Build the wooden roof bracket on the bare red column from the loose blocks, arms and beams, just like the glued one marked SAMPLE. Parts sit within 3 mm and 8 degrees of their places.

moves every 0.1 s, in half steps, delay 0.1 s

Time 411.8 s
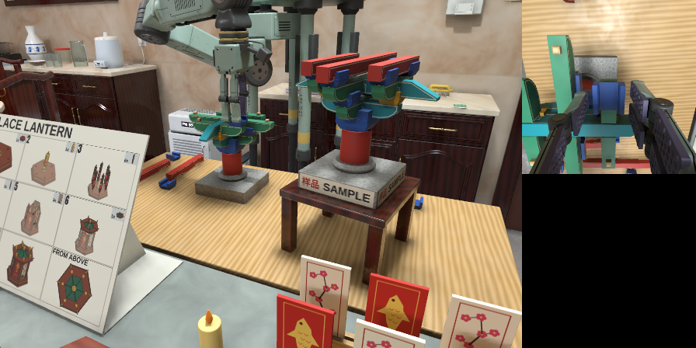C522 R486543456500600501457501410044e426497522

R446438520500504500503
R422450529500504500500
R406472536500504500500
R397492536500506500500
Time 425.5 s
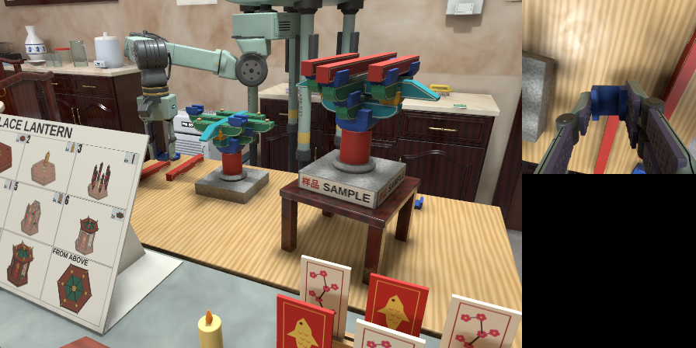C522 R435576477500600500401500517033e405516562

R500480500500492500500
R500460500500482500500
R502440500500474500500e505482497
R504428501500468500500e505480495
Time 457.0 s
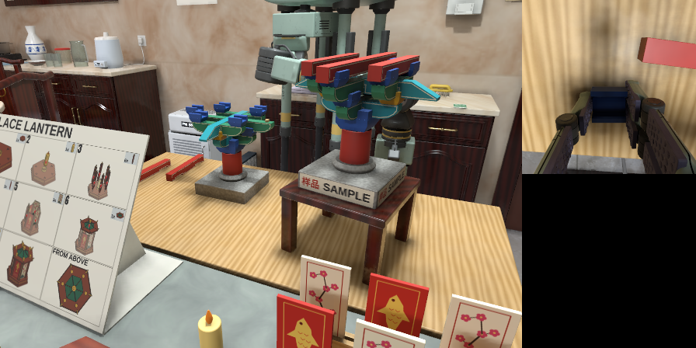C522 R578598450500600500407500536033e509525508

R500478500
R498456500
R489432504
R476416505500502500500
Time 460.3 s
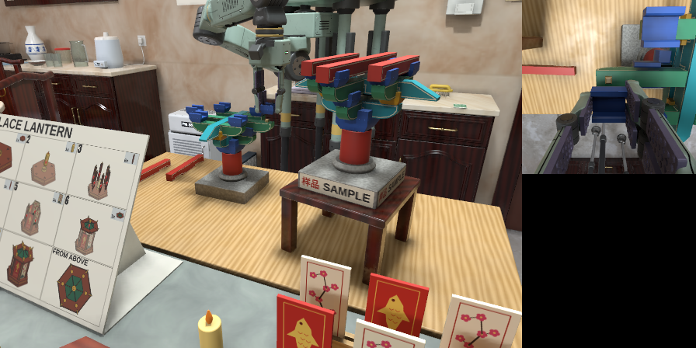C522 R505543467500600500410500544033e463500545

R491508477
R495510487500500500500
R497514495
R500516498
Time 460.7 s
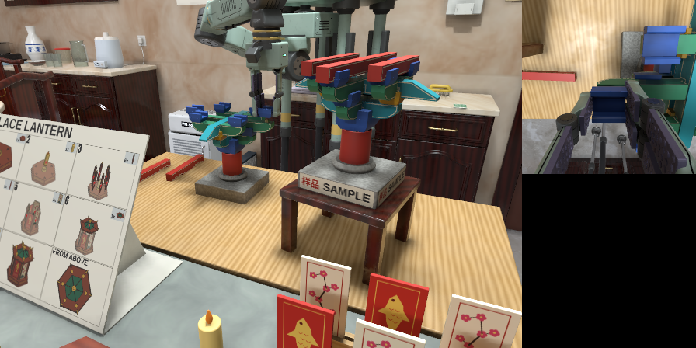C522 R504545463500600500410500544033e464501542

R500514500
R498510500
R498506502
hold
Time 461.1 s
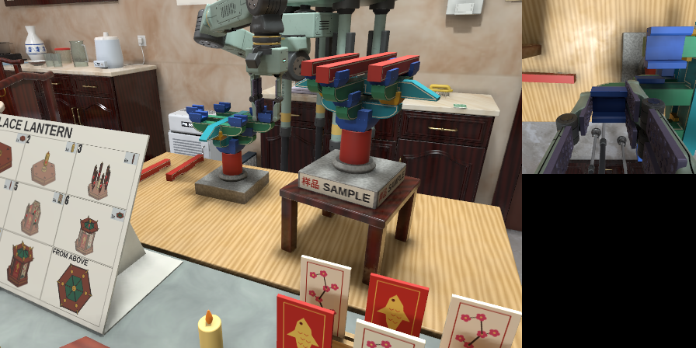C522 R504548463500600500410500544033e463502542

hold
hold
R500500500500500500515
R500500500500500500511
hold
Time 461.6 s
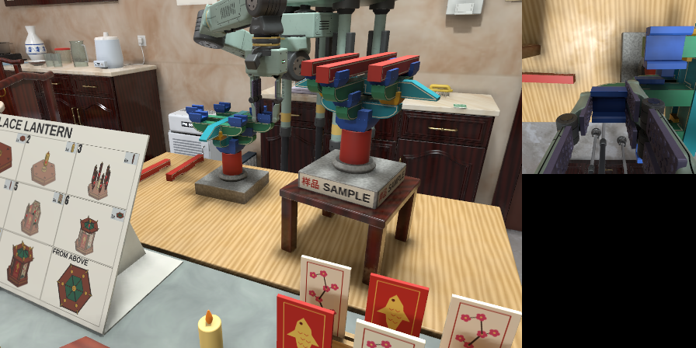C522 R504548463500600500410500544033e463502542

hold
hold
hold
R500488500
R500468500
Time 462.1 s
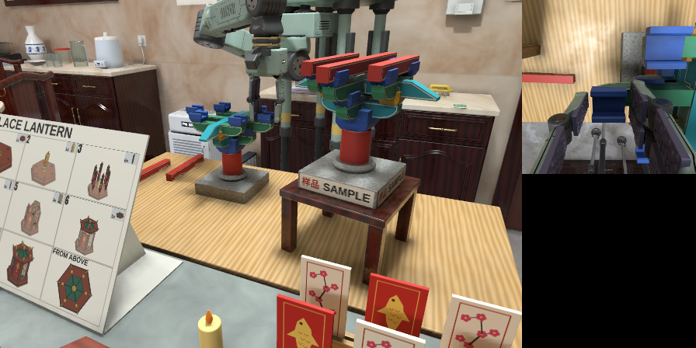C522 R504548463500600500410500544044e463502542

R485448503
R459440507
R427450512500500500489
R400468516
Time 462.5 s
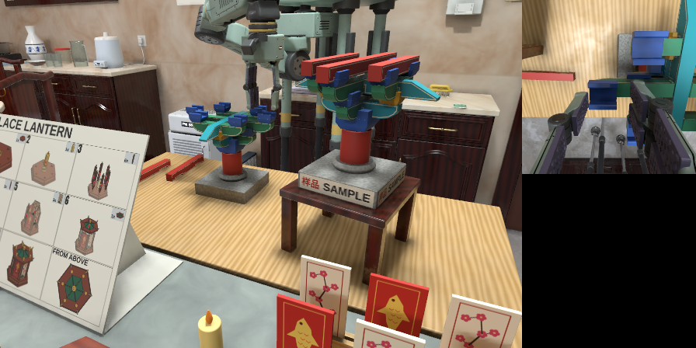C522 R500539464500600500410500544044e464499544

R385488519
R383498520
R380502522
R382504522
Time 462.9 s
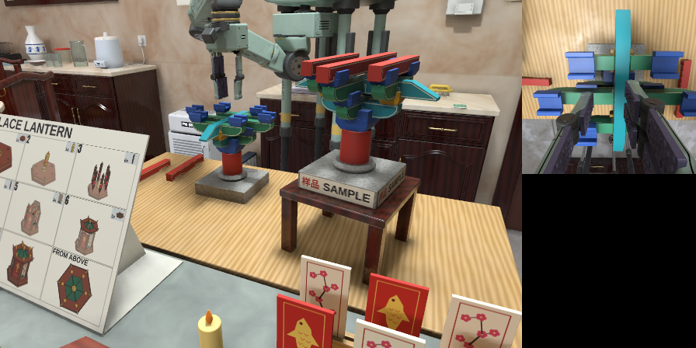C522 R475535468500600500410501543033e457499554

R382506522
R386510525
R385514529
R388518534
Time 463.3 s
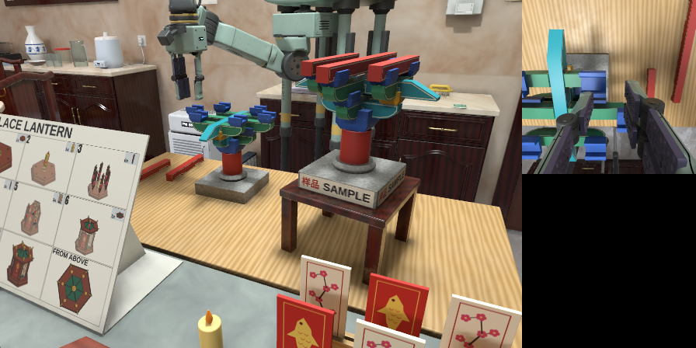C522 R452537473500600500410500543033e453501560

R390524541
R395534548
R407548555
R422560564
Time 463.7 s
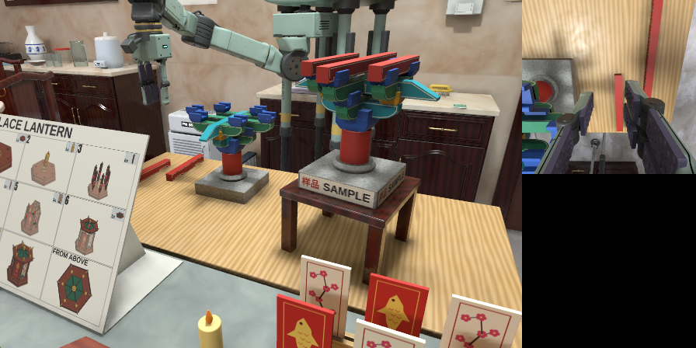C522 R432541480500600500410500543033e449504565

R442574565
R453586561e469552563
R467600548e475556556
R475608535e480554541
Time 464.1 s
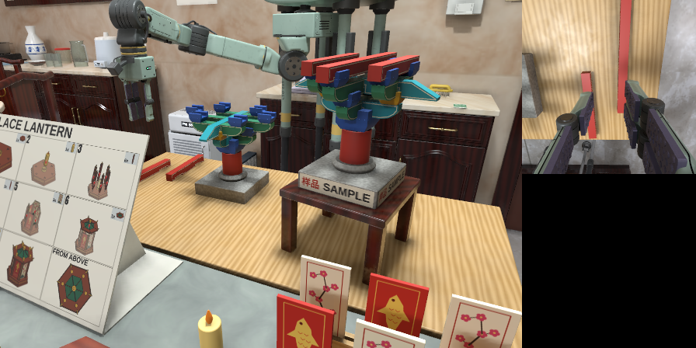C522 R419556493500600500410500543033e443512578

R482612527e486552534
R490604516e489552520
R496592507
R500568502
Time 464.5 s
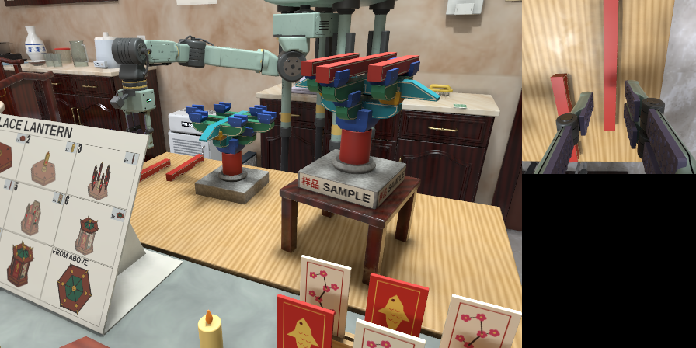C522 R415580499500600500410500543033e439526586

R500544500
hold
R500504500
hold
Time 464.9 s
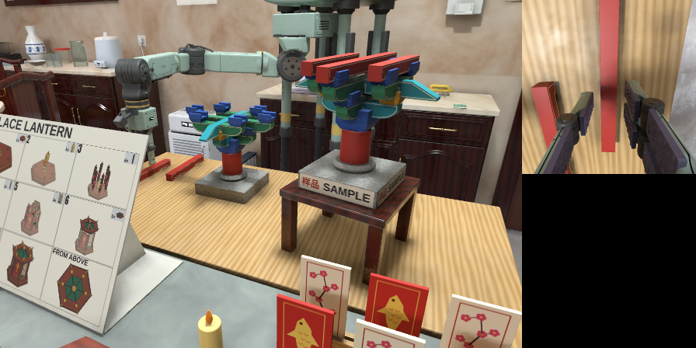C522 R414588499500600500410500543033e439528586

hold
R500512498
R500524498
R500534500
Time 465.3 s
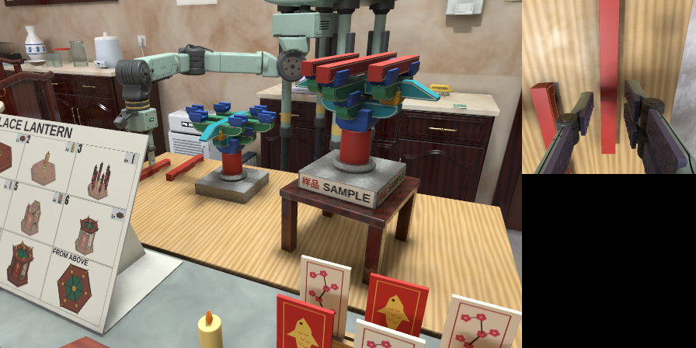C522 R415590499500600500410500543033e439530586

R500536500
R500530500
R500520500500500500477
R500512500
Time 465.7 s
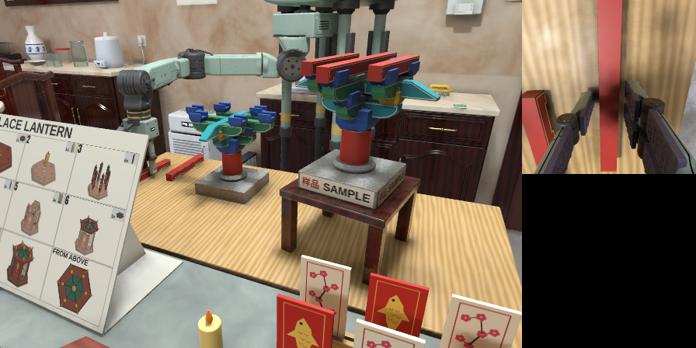C522 R414596499500600500410500543033e439532586

hold
R500502500
hold
hold
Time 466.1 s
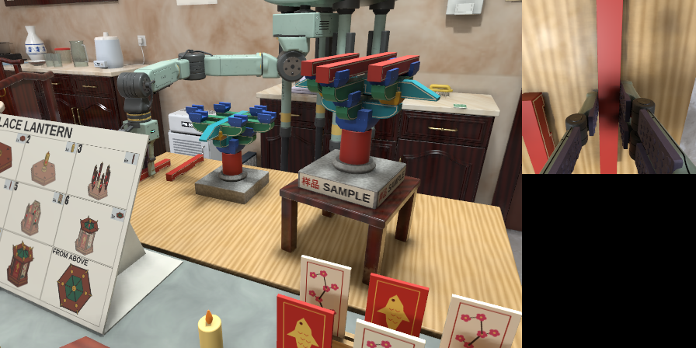C522 R414597499500600500410500543020e439533586

R500496500
R500480500
R500462500500498500500
R500446502500486500500
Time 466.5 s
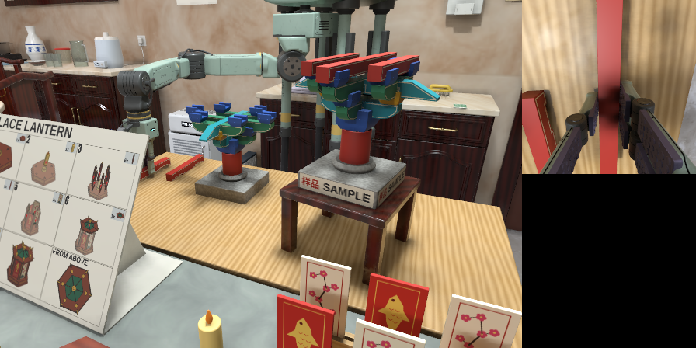C522 R414595499500600500410500543019e439532586

R497440503500476500500
R495440503500470500500
R497450503500470500500
R497470503500480500500
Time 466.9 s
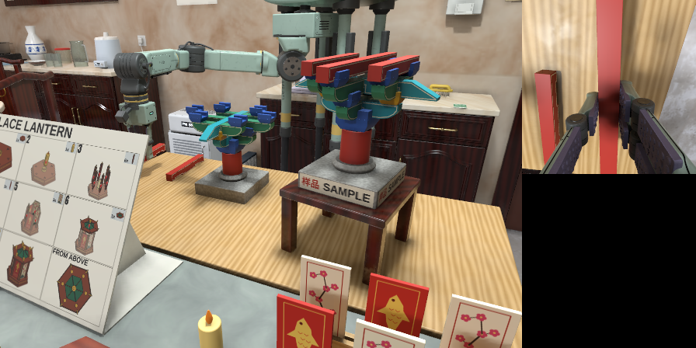C522 R414583499500600500404500528019e439527586

hold
hold
hold
R500480502500488500500
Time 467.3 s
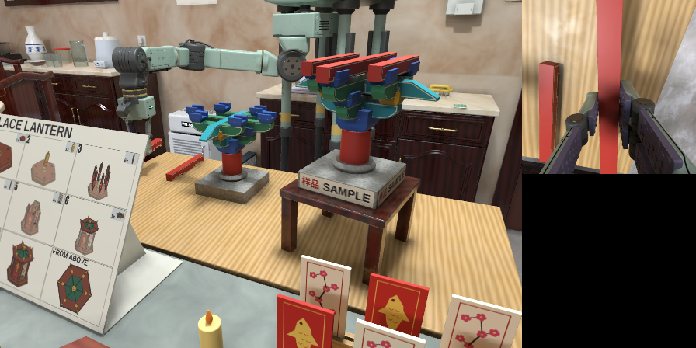C522 R414581500500600500402500522019e439525586

R497460503500476500500
R494446507500468500500
R494444507500466500500
R494444509500464500500
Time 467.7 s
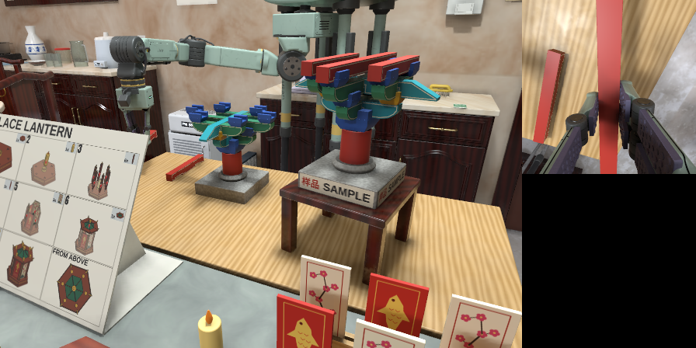C522 R413573501500600500400500505019e440522586

R494442509500464500500
R494442509500462500500
R494442507500462500500
R494442509500462500500
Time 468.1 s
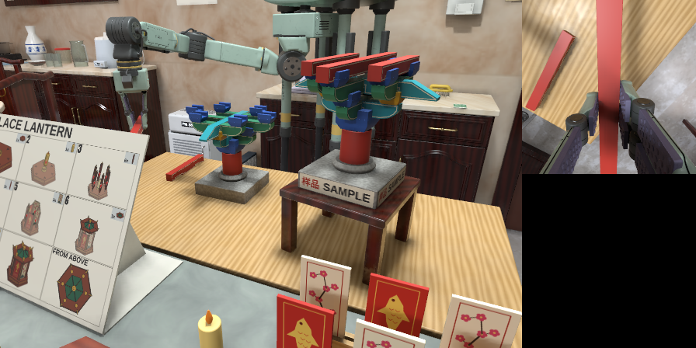C522 R412561502500600500402500479019e441516587

R492440508500464500500
R492442508500464500500
R494442507500462500500
R494444507500464500500
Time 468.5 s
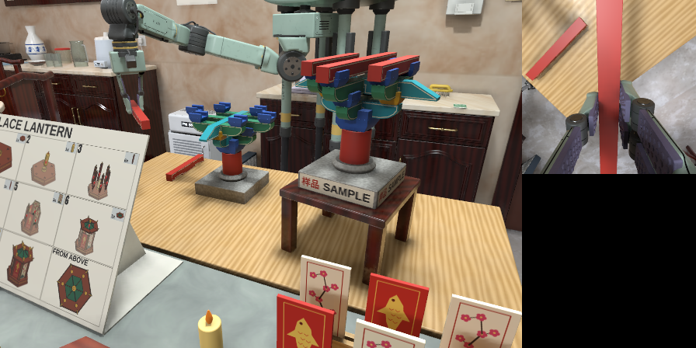C522 R410548504500600500413500451019e442510585

R494442509500464500500
R494442509500464500500
R494444509500464500500
R494448507500468500500
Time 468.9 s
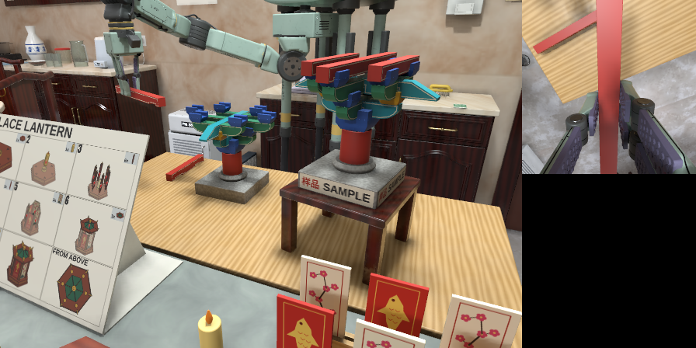C522 R409537506500600500426500433019e444506584

R494456507500472500500
R497472503500482500500
hold
R500500500
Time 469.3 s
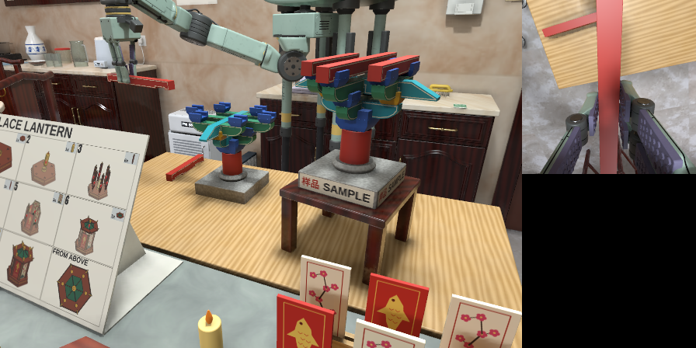C522 R408530507500600500438500421019e446502582

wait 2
B499503500
B497508500
B494515500
B492521500
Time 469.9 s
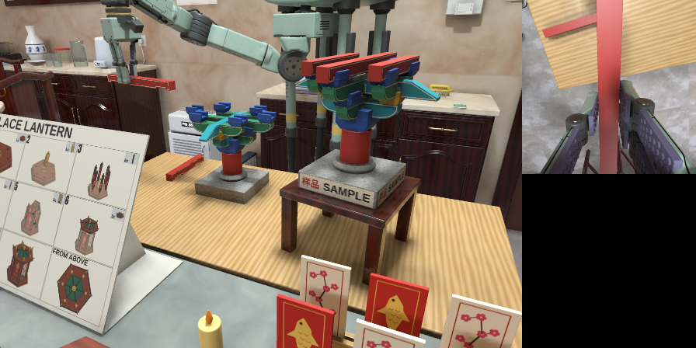C522 R409530506501600500438500421019e447502582

B489527500
B487532500
B486536500
B484540500
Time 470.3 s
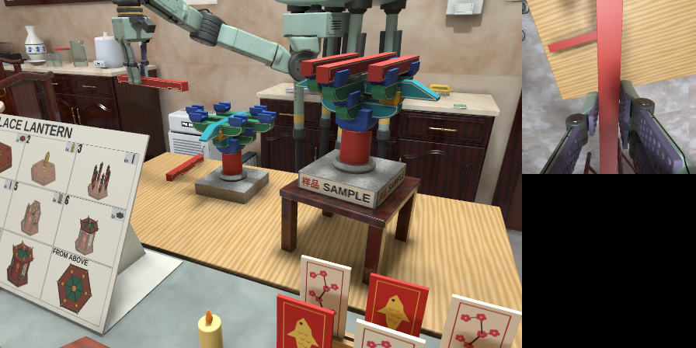C522 R419530501500600500438500421019e457502577

B483541500
B482544500
B482544500
B483544500
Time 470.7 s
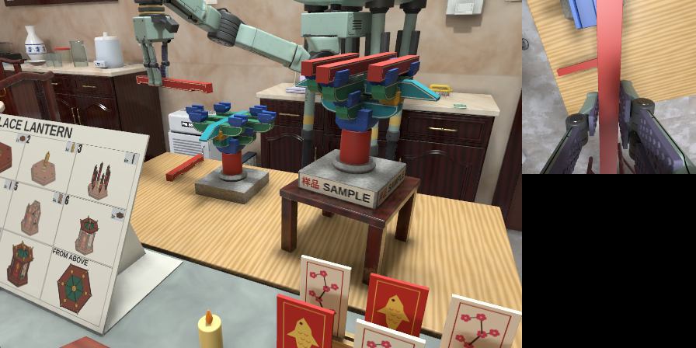C522 R436530494500600500438500421019e473502569

B483543500
B483541500
B484538500
B486535500
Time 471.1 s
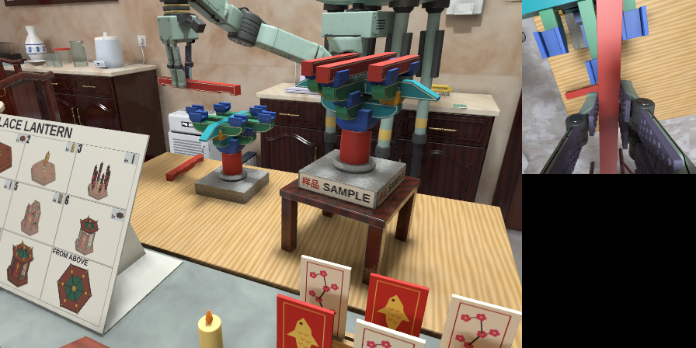C522 R455530484500600500438500421019e494502559

B488530499
B490524500
B493518500
B495513500
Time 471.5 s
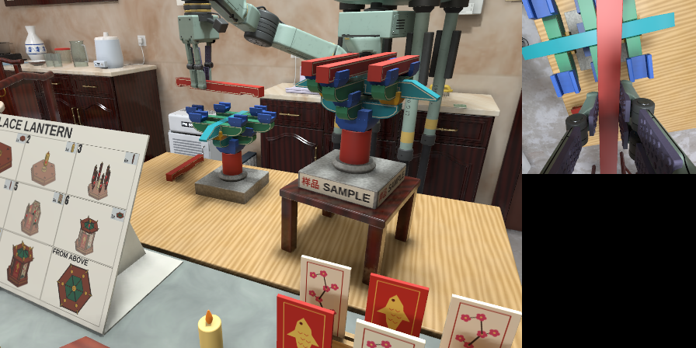C522 R466530479500600500438500421019e504502554

hold
hold
hold
hold
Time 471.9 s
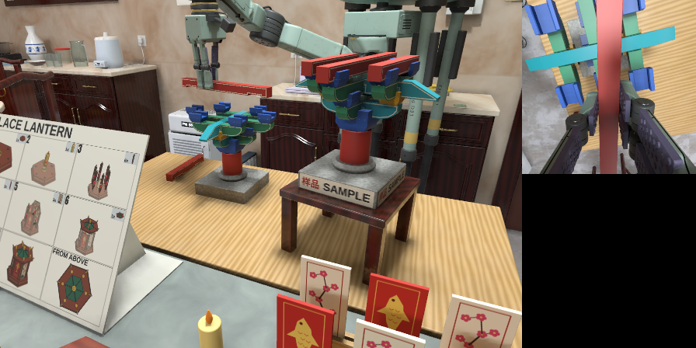C522 R468530478500600500438500421019e506502553

hold
R506510501500490500500
R509522504500480500500
R511530505500472500500
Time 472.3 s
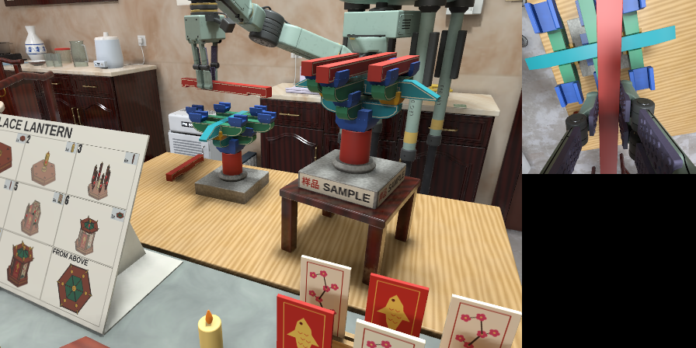C522 R469531478500600500440500420019e505502554

R511528505500472500500
R507528504500480500500
R504526501
R502518498500498500500
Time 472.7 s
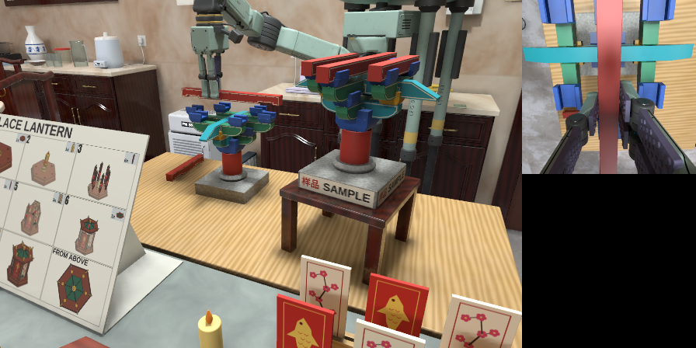C522 R471538479500600500456500410019e503507558

hold
hold
hold
hold
R495504503
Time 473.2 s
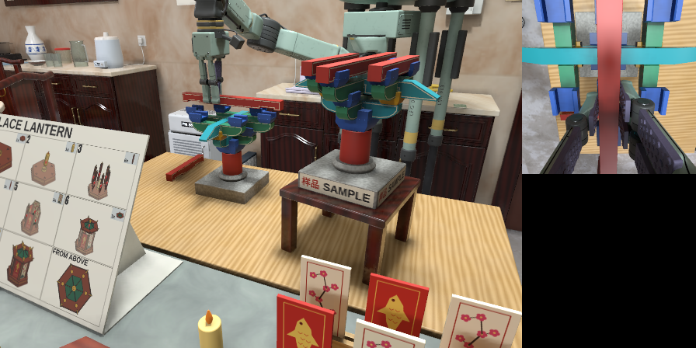C522 R471539479500600500456500410019e503507558

R493508505
R493514505498500498500
R498518502e500498508
R500518500e502492509
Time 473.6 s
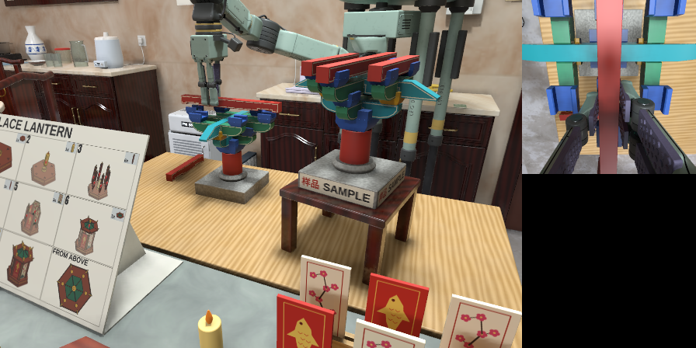C522 R470541479501600500456500410019e503508559

R500514500e503490507
R500514500
R500514500
hold
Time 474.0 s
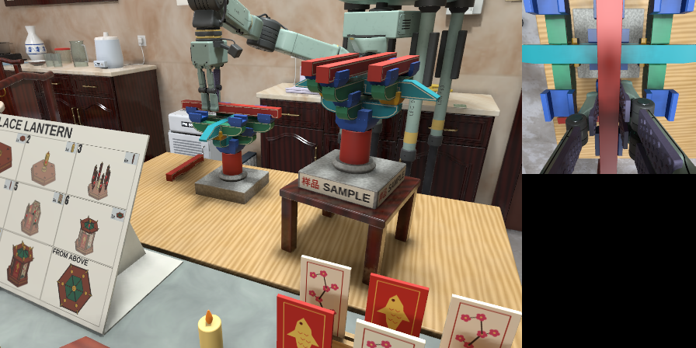C522 R470545479501600499456500410019e503507560

R500502500
hold
hold
R500500500500500500514
R500500500500500500510
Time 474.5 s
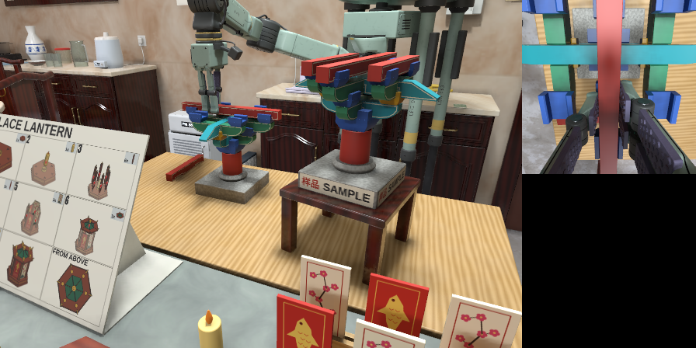C522 R470545479501600499456500410019e503507561

hold
hold
hold
hold
R500490500
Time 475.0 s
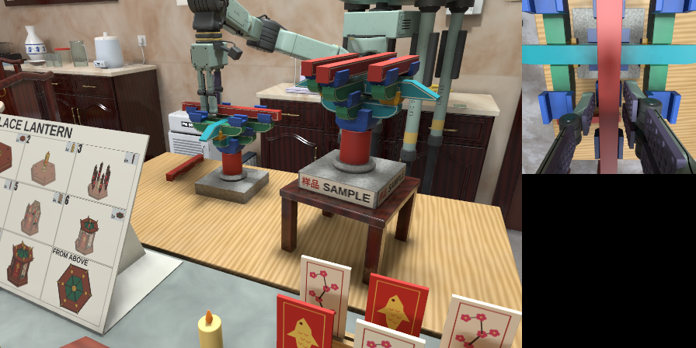C522 R470545479501600499456500410030e503507561

R500470500
R501452506500508500500
R501442521500520500500
R501448541500530500503
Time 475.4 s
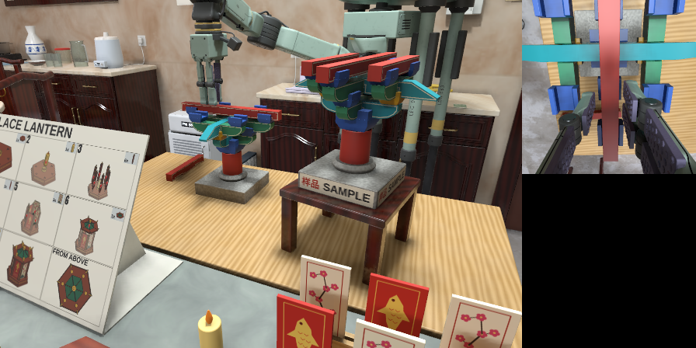C522 R470539480501600499453500412030e504505560

R498464561502536500500
R498484573502538500500
R495498577500538500500
R487510575500540500500
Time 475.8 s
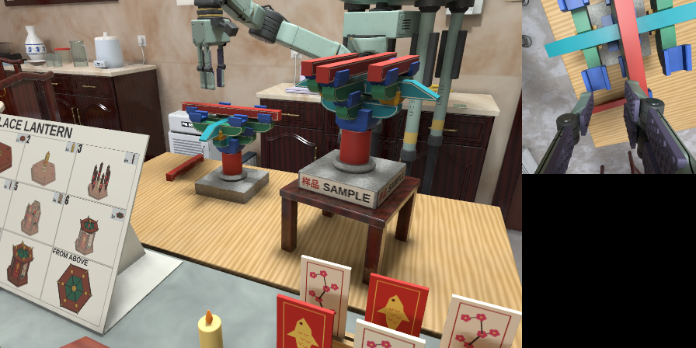C522 R469533495499600500430499429033e506500573

R476522568500540498500
R465534556500538498500
R455542543500538500500
R450548532500538500500
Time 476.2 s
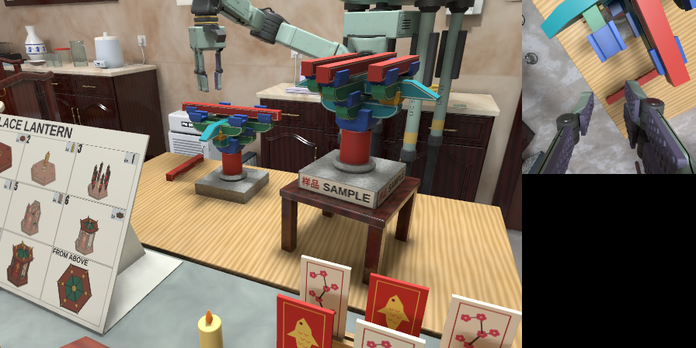C522 R464538506500600500415500448033e506502581

R448552523500538500500
R447556515502538500500
R451558509502538500500
R455562508500538500500
